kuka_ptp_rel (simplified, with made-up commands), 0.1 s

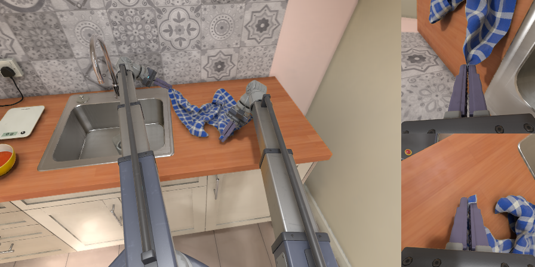R joints -35 193 195 30 -105 33, 580 342 947, -49 24 -84, -3 96 29, 3. L joints 54 207 206 51 -88 14, 680 729 996, 65 -43 -63, -64 15 -76, 2. Torso joints 658. Camera 26 50 1611, 56 41 -72, 59 -81 0

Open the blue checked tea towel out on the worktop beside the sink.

R: PTP_REL {A1 1.03, A2 -1.5, A3 -1.6, A4 2.12, A5 0.13, A6 -2.39}
R: GRIP(0.0)
L: PTP_REL {A1 0.16, A2 -3.7, A3 -3.7, A4 0.40, A5 0.79, A6 -4.28}
L: GRIP(0.4)
